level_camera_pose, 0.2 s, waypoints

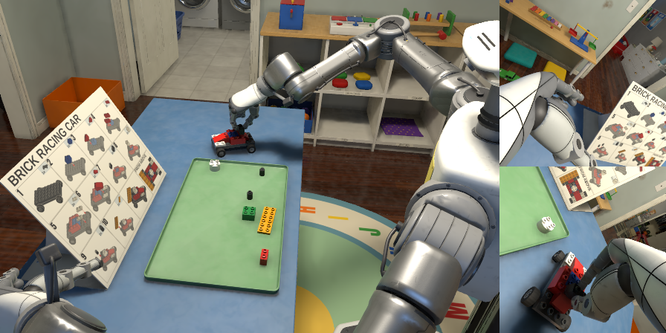R -15 620 1141, -10 94 33, -96 -1 -27, 3, tips 16 37 133, 17 64 135, 7 49 68, -11 46 61. L -275 464 407, 2 40 92, 96 -26 9, 104, tips 9 10 133, 25 -112 135, 6 -113 135, -11 -113 131. Camera 1459, 1 56 83, 100 -2 0
R496655535490594533404499473003t500500500i500500500m500500500r500500500 L431616352502540592596474509104t500500500i500500500m500500500r500500500

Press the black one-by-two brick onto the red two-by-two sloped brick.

R496655535490594533404499473000t501511497i502489496
